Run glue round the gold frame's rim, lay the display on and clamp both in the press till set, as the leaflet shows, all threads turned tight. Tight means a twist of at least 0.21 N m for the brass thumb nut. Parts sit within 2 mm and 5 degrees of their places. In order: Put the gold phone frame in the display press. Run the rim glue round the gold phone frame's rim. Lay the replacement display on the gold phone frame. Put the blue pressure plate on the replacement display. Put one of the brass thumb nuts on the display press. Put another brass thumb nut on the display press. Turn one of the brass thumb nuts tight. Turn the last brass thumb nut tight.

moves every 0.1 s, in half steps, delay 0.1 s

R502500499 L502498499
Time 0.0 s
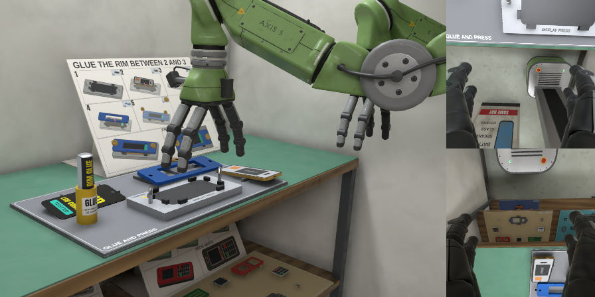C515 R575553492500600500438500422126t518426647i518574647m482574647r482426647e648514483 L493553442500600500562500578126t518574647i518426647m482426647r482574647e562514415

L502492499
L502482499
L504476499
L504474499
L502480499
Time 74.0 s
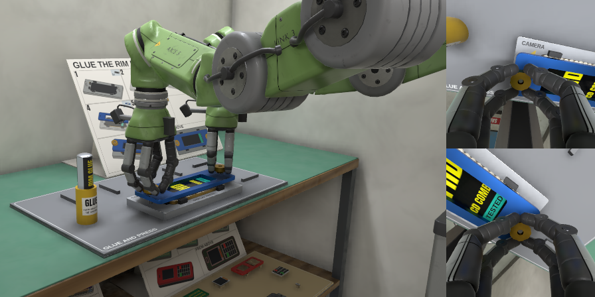C515 R499574493500600500513500599000t519494644i518505643m482505643r482495643e569515461 L468573454500600500558500582000t519508645i518492645m482494644r482507644e512514391

R499496498501622502500t499509496i500487494m500488494r500511495 L502498499500622500500t499493498i500511496m500509497r500490496
R499496498501626502500t499506497i500489495m500489495r500509496 L501498497500626500500t499494498i500511495m500509496
R499496498501626502500t499505498i500491496m500491496r500507497 L503498497500626500500t499495498m500509497
R499496498500626500500t499503499i500493498m500493498r500505499 L503498497500626500500t499497499i500509497m500507498r500493498
R499496498500626500500t499502500i500495499m500495499r500503500 L501498497500626500500t499499500i500506498m500504499r500496499
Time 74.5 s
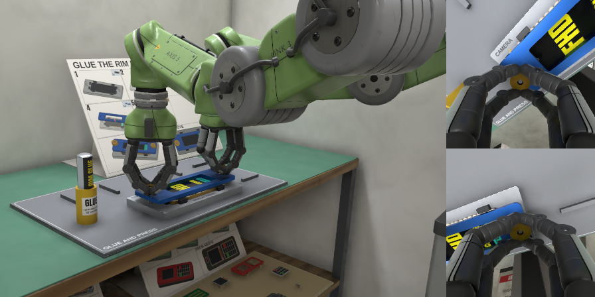C515 R499574493500600500594500534000t519495644i518505644m482505644r482495643e569519461 L468573454500600500599500486000t519506645i518492645m482494645r482506645e512518391

R499496498500626500500t499501500i500497499m500497499r500502500 L501498497500626500500t499500500i500504499m500502499r500498499
R500498500500626500500t499500500i500498499m500498499r500501500 L504500499500626500500t499501500i500503499m500501500r500498500
R500498500500626500500t499499500i500499500m500499500r500499500 L504500499500626500500i500502499m500501500r500499500
R500498500502626499500i500501500m500501500r500499501 L501500497500624500500t500502500m500500501r500501500
R500498500500626500500t499498500r500498501 L501500497500624500500t500502501i500501500r500501500
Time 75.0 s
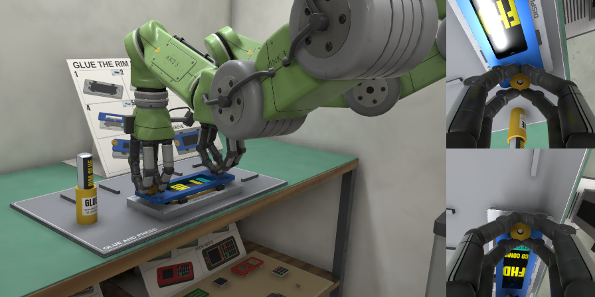C515 R499573493500600500580500440000t519493645i518506645m482507645r482494644e568524461 L468573454500600500542500409000t519507645i518491646m482492645r482507646e512522392

R502498499500626500500i500501500m500501500r500498501 L503500497498626501500m500499500
R502498499500626500500t499499501i500501501r500497501 L504500499498626501500i500501500m500499500r500501500
R501500497500626500500m500501501 L504500499497626499500t499500500
R501500497500624500500e496512501 L504500499499624498500t499501500
R501498497500624500500 L503500497500624500500
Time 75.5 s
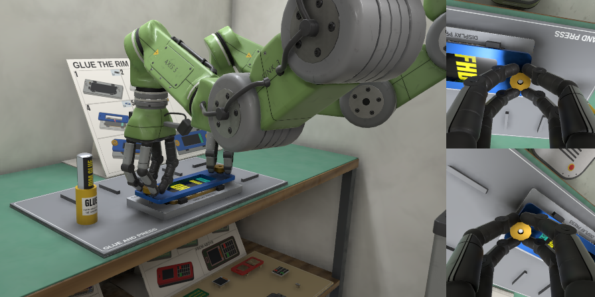C515 R499573493500600500481500402000t518491646i518507646m482508646r482492645e567529462 L468573454500600500437500422003t519509646i518490646m482492645r482509646e511525392

R502500499500624500500 L503500497500624500500m500498501
R500500500500626500500 L503500497500626500500
R502500499500626500500 L501500497500626500500
R502500499500626500500i500502501 L501500497500626500500
R502500499500624500500m500501500r500499501 L501500497498624501500r500499500
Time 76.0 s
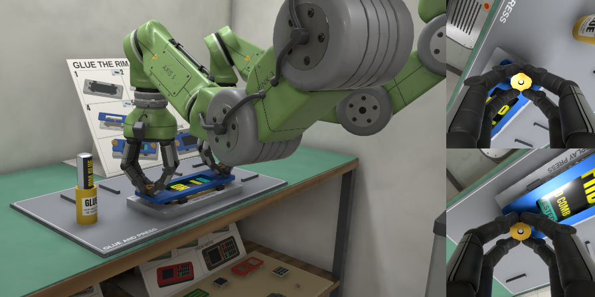C515 R499573493500600500404500473001t518491646i518508646m482509646r482492646e566533462 L468573454500600500402500521003t518510646i518491646m482492646r482510646e511530393

R500500500500624500500t500499500e496506501 L501500497498624501500m500499500
R499500498500624500500i500502500m500501500r500498501e498496501 L501498497500626500500i500499500r500499500e499508503
R501500497500626500500t500497500i500504500m500504500r500496500 L501498497500626500500t500503500i500497500m500496500r500502500
R501500497501600502500t500495500i500507500m500506500r500493500 L502500499500598500500t500506500i500494500m500492501r500505500
R502500499501552502500t500494500i500507500m500506500 L502500499500552500500i500493500m500492501r500506500
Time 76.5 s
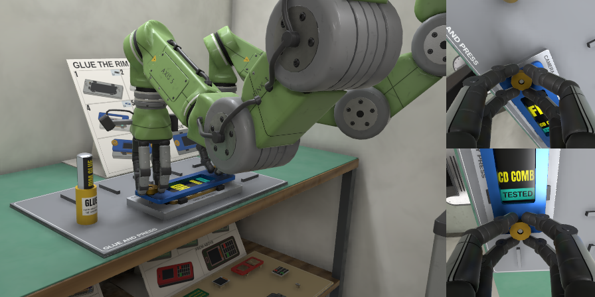C515 R499573493500600500432500573005t518489646i518510646m482511646r482490646e565534463 L468573454500600500474500597005t519511646i518489646m482491645r482511646e510533394

Rt500494501i500507501r500494501 Lt500506501m500493501r500505500
Rr500496501 Lt500502500m500497500
Lm500499500
R501500497500476500500t500497500 L502498499500476500500
R501500497499434498500t500498500 L502500499500434500500
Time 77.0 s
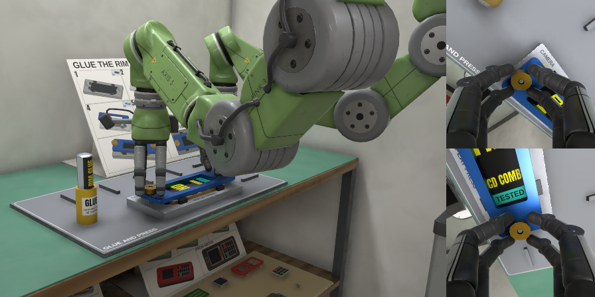C515 R499573493499600500441500581018t518483647i518517646m482516646r482483647e566536463 L468573454500600500486500599017t519517646i518483646m482483646r482517646e510534394

R501500497501398497500r500499500 L502500499501398502500
R502500499500380500500t500501500 L501500497501382502500
R502502499500376500500t500502500r500501500 L499498498500378500500
R502502499500374500500 L499498498502376499500
R501500497500374500500 L502498499500376500500
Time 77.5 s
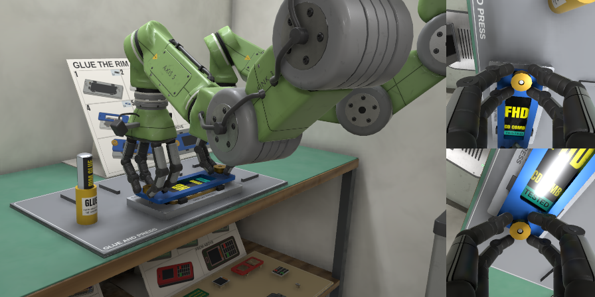C515 R499573493500600500401500489019t518483647i518518647m482516646r482483647e566532462 L468573454500600500407500537018t519517646i518483646m482483646r482517646e511529393

R503500497500374500500 L502500499500376500500
R502500499500374500500 L502498499500378500500
R502500499502374499500i500499501 L501498497500376500500
R502500499502374499500 L502498499500376500500
R502500499500374500500i500499500 L502500499501376502500e501490497
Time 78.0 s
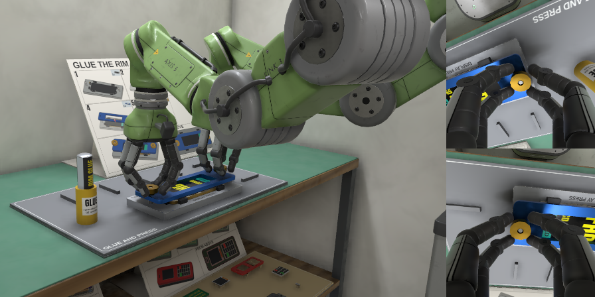C515 R499573493500600500467500406018t518483647i518517647m482516646r482479648e567527462 L468573454500600500425500434018t519517646i518483646m482483646r482517646e511523392

R501500497500374500500r500505498 L502500499501378502500
R498500494500374500500r500511497 L500498500502378499500
R499502492500374500500r500514496 L499500496502376499500
R499502492497372499500r500519495 L501498496500376500500
R504502492499372498500r500522494 L503498495500376500500t500496500i500504500m500504500r500496500
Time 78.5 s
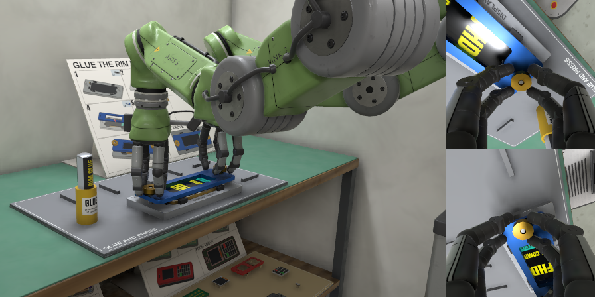C515 R499573494500600501570501428017t518483647i518517647m482516646r482470649e568523461 L468573454500600500524500403018t519517646i518483646m482483646r482517646e512519392

R506502492499374498500r500524493 L503498497500376500500
R508504491499374498500r500529492 L501498497501376502500i500504500m500505500r500496500
R510504491497372497500r500537490 L504498499503376501500i500502500m500501500r500499500e500492500
R511506488497368497500r500547487 L503496497503428501500t500494497i500510496m500510496r500491496
R514506479496366495500m500490498r500558484 L504496494500522500500t500486494i500520490m500520490r500480490
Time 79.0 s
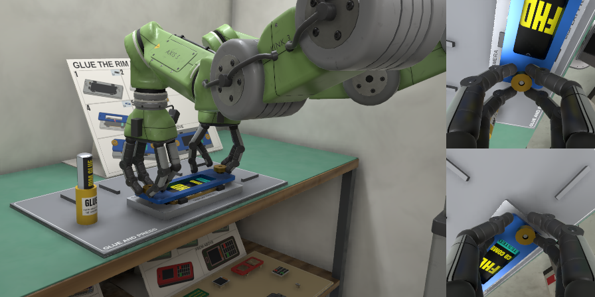C515 R498573494499600500598501517017t518483647i518517647m482523648r482466650e568519461 L467573455500600500593500464009t519513646i518487646m482487646r482513646e512515391

R509502495502368499500t500505500i500494500m500500499r500474499 L503498497500594500500t500479489i500529483m500530483r500470483
R508502504501370497500i500499500r500464498e499494503 L502500499500622500500t499485493i500524487m500521488r500479489
R509502508499372498500t500503500i500498499m500499500r500470499 L502498499500624500500m500518490r500482490
R506504498499372498500t500506497i500489495m500486496r500534492e498502501 L504498499498624501500t499492496i500521489m500515492r500483492e499512503
R513506487499424496500t500516491i500473486m500470487r500557483 L503498497500626500500t499494498i500517492m500512495r500485494
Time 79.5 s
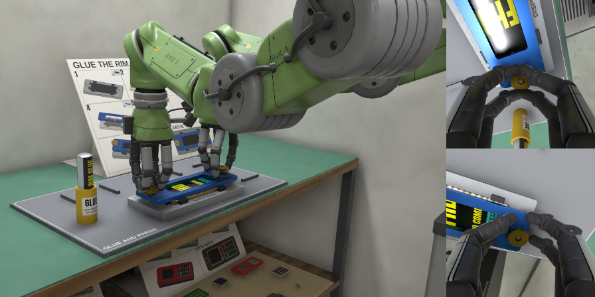C515 R498573494499600500515501599009t518489646i518513646m482516646r482452649e569515461 L468573455500600500527500404000t520502642i518493644m482499642r482507643e512519391

R510502492502518499500t500526483i500462474m500460475r500571469 L503498495500626500500t499496498i500514493m500508496r500486494
R503502495500592500500t500523484i500468476m500462473r500546471 L503500497500626500500t499501501i500510496m500503499r500491497
R496496501503622501500t500520489i500473483m500470481r500534481 L503502497498624501500t499503501i500508496m500501499r500494497
R490494503501628502500i500474484m500474484r500522488 L503502497497626499500t499505503i500506498m500498501r500496499
R490494503502628499500t499518490m500475485 L503504495497624499500t499506503i500503499m500495502r500497499
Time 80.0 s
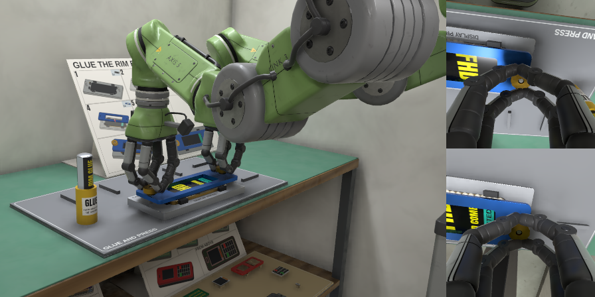C515 R501574493500600500562500579000t520494643i518504642m482504642r482497640e570518461 L468572455499600501435500424000t520502642i518492645m482500642r482509645e512523392

R489496504502626499500t499517490i500475485m500476486r500519489 L501504496499624498500t499507503i500502499m500494503r500497499
R489496504502628499500t499515492i500478488m500479488r500516491 L501506496497626499500i500501499m500493503r500498499
R489496506501628502500t498513493i500480489m500481489r500513492 L501506496497626499500t499507503m500492504r500498499
R489496506501628502500t498511494i500482491m500483491r500511494 L501506497498626501500t499507503i500501499m500491504r500498499
R491496505503628501500t499510495i500484492m500484492r500508495 L499506496500626500500t499505503i500503499m500493504r500495499
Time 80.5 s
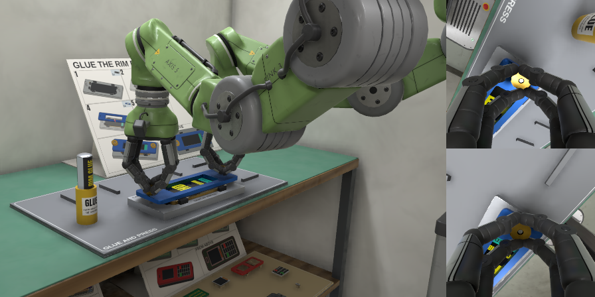C515 R501574492500600499598500480000t520495643i518505643m482506643r482499641e569524461 L468572454500600500403500522000t519503643i518490646m482500642r482512646e511526393

R491496505502628499500t499508496i500486493m500486493r500506496 L499506498498624501500t499504502i500505498m500495503r500494498
R491496505501628502500i500487494m500487494r500505497 L499506498497624499500t499505502i500504499m500494503r500495498
R491496505501628502500t498507497i500488495m500488495r500504498 L499506498497626499500t499509503i500500499m500489504r500499499
R491496505501628502500t499506497i500489495m500489495r500503498 L499502498499600498500t499513504i500496500m500484505r500503499
R491496505500628500500e491508505 L499492498500554500500t499514505i500495501m500483505r500504500
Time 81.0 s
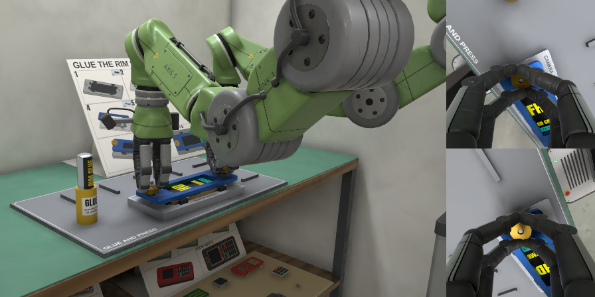C515 R500574492500600500527500404000t520494644i518506643m482507644r482498641e568529461 L468572454500600500473500596000t520502642i518488646m482501641r482513647e510530394

R491496505500628500500t499505497i500490495m500490495r500502498 L497490499t499516505i500495501m500481506
R491496505503628501500i500491496m500492496r500502499 L498494501t499509503m500489503
R492496507503630501500m500493497 Lt499502500i500499500m500497501
R494496506503630501500t498507497i500490496m500492497r500505498 Le494518508
R494496506501628502500t498508496i500489495m500490495r500506497 Le494518508
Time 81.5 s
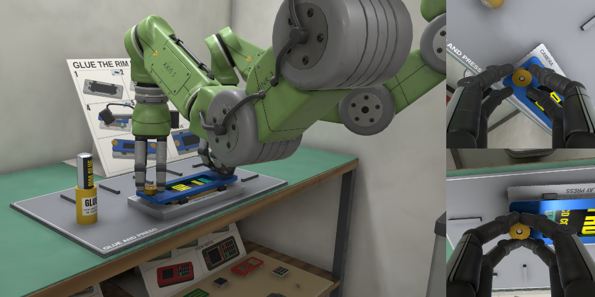C515 R500574492501600500425500434000t520493644i518505643m482505643r482496642e567532462 L468571454500600500486500599018t518518647i518483647m482482647r482516647e510530394

R494496506501628502500t498510496i500487495m500488495r500508497e493508504 Lt500499500
R496496506503628501500i500488495m500489495e495500504
R497496505503628501500i500489495r500508497
R497498505503628501500t499509496i500492496m500493496r500507497e496500501 Le497514505
R497498503501628502500t499502498i500500499m500501499r500500501
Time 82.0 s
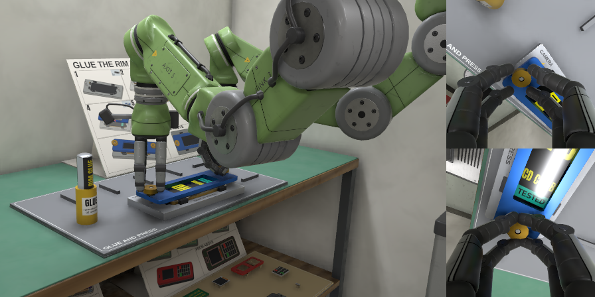C515 R500574493500600500412500547000t520491645i518503643m482503643r482495643e566535462 L468571454500600500486500599017t518517647i518484647m482483647r482516647e510532394

R498498501501602502500t499495501i500510503m500510503r500492503 L500498500
R496498501501556502500t499493501i500514503m500512503r500489503
R496498499t499492502i500515504m500513504r500488504
Rt498494501i500511502m500507502r500488504
Ri500504501m500502501r500489504
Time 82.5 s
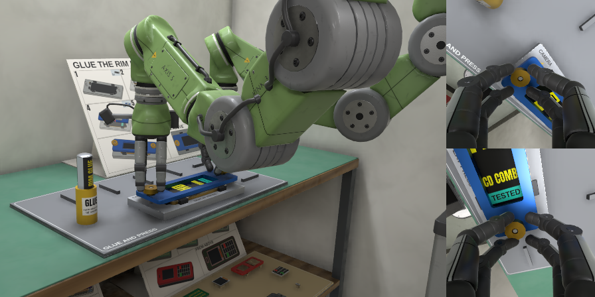C515 R499573494500600500442500581015t520484646i518515646m482516647r482489644e565536463 L468571455500600500487500599017t518517647i518484647m482483647r482516647e510533394

Rr500489504
Rr500491503
Rr500492502 L501500496
hold
Rt500501500
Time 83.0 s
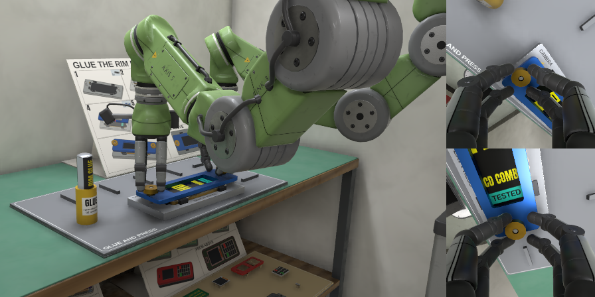C515 R499573494500600500441500581020t518481647i518517647m482516647r482483647e565536463 L468571454500600500487500599017t518517647i518484647m482483647r482516647e510533394

hold
Rt500502500r500495501
R501500496r500496501 L499498498
R501490497i500499500r500497501 L499488498
R501480497t501499500i500501500m500502500r500497501 L501478497t500502500i500498500m500499500r500502500
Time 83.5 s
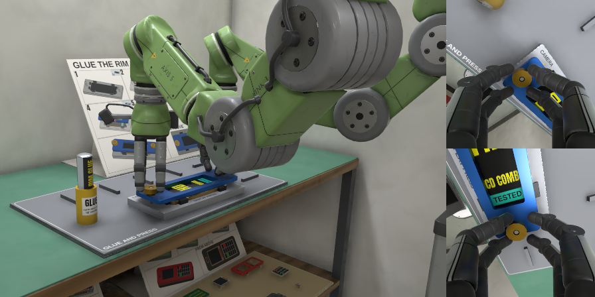C515 R499573493500600500442500581018t518483647i518517647m482516647r482478648e565535462 L468570454500600500487500599017t518517647i518484647m482483647r482516647e510532394

R500468500r500501500e496474501 L501468497e499492503
R501466497i500501500r500504499 L502466499t500501500
R502476499 L502476499
Rr500503499 Le502474499
L502498499
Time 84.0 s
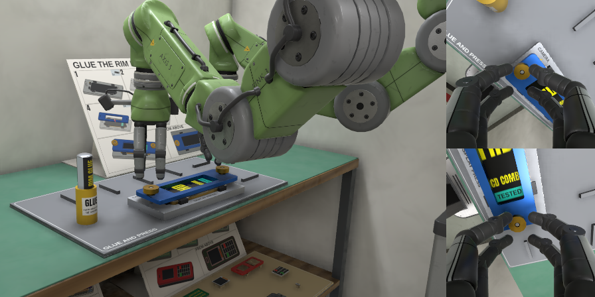C515 R499567493500600500442500581020t519482647i518518647m482518647r482481647e565531463 L468564454500600500487500599020t518518647i518482647m482482647r482518647e509530395

hold
R501498497
hold
L502498499
L503498501
hold
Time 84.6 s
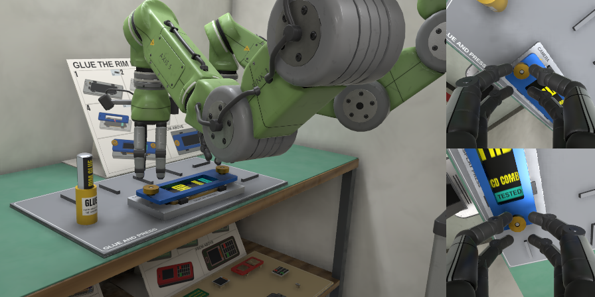C515 R499567493500600500442500582020t519482647i518518647m482518647r482481647e565531463 L468564454500600500487500599020t518518647i518482647m482482647r482518647e509530395

hold
hold
R502498499500482500500t500498500i500502500m500502500r500498500 L502500499500482500500t500502500i500498500m500498500r500502500
R502498499500460500500 L502500499500460500500
R502500499500434500500r500499500 L502500499500436500500
R502498499500416500500 L501500497500418500500
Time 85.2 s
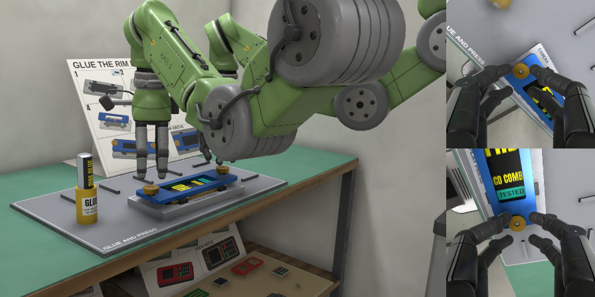C515 R499567493500600500432500573023t519481647i518519647m482520647r482480647e565530463 L468564454500600500474500597023t518519647i518480647m482481647r482519647e509529395

R503498497500408500500 L501500497500408500500
R503498497500406500500 L502500499500406500500
R504500499500404500500 L504500499500406500500
R504500499500402500500 L504500499500404500500
R504498499500404500500 L502500499500404500500
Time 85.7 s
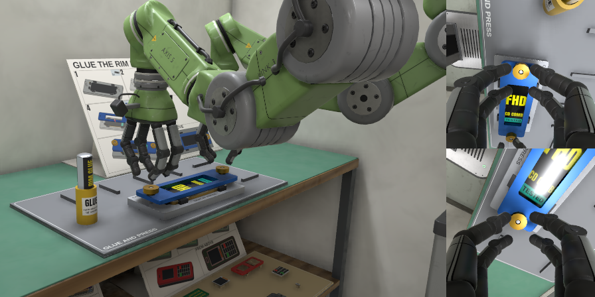C515 R499567493500600500400500503024t519480647i518520647m482520647r482480647e566527462 L468565454500600500413500550024t518520647i518480647m482480647r482520647e510525394

R502498499500404500500 L502502499500406500500
R502498499500404500500 L501500497501406502500
R502498499502404499500 L501500497501404502500
R503498497500404500500 L502500499500404500500
R503500497500404500500 L502500499500404500500
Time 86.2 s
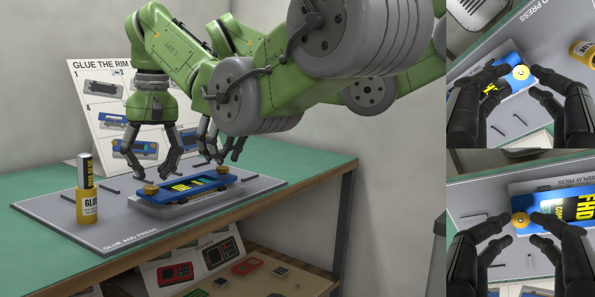C515 R500567493500600500433500426024t519480647i518520647m482520647r482480647e567523462 L468565454500600500405500467024t518520647i518480647m482480647r482520647e511520393

R504500499500404500500 L502500499500404500500
R502498499500404500500 L502500499502406499500
R502498499500402500500 L502500499502404499500
R504498499500404500500 L501500497500404500500
R503498497500404500500 L502500499500406500500e500492500
